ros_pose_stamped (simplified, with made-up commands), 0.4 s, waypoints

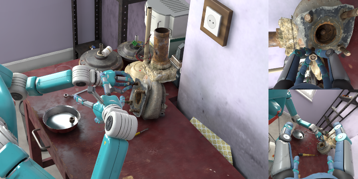R 372 -268 377, 16 94 -29, 96 -23 -19, 126, tips 0 -73 123, 72 0 123, 0 72 123, -72 0 123. L 666 58 126, 93 -22 -31, -37 -72 -59, 16, tips 0 15 123, 15 0 124, 0 -15 124, -14 0 123. Camera -99 -1242 1227, 41 68 -60, 87 -49 5
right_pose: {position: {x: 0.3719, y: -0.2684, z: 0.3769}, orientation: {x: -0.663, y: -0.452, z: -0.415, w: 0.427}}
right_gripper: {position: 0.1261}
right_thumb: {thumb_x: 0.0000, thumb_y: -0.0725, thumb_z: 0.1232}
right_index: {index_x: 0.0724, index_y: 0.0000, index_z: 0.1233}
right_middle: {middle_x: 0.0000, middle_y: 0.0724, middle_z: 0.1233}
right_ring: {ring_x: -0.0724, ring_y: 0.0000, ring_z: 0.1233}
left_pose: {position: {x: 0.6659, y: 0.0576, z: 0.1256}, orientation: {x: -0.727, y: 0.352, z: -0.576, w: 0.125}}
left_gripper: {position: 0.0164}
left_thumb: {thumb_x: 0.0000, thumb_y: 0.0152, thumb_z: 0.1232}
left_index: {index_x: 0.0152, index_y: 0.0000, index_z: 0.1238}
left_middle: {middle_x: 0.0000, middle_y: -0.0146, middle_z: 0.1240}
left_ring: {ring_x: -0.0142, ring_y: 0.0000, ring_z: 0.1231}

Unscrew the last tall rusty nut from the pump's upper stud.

right_pose: {position: {x: 0.3715, y: -0.2689, z: 0.3767}, orientation: {x: -0.663, y: -0.452, z: -0.416, w: 0.427}}
left_pose: {position: {x: 0.6653, y: 0.0572, z: 0.1261}, orientation: {x: -0.790, y: 0.169, z: -0.589, w: -0.019}}
left_gripper: {position: 0.0202}
left_thumb: {thumb_x: 0.0000, thumb_y: 0.0175, thumb_z: 0.1232}
left_index: {index_x: 0.0175, index_y: 0.0000, index_z: 0.1239}
left_middle: {middle_x: 0.0000, middle_y: -0.0171, middle_z: 0.1241}
left_ring: {ring_x: -0.0167, ring_y: 0.0000, ring_z: 0.1233}
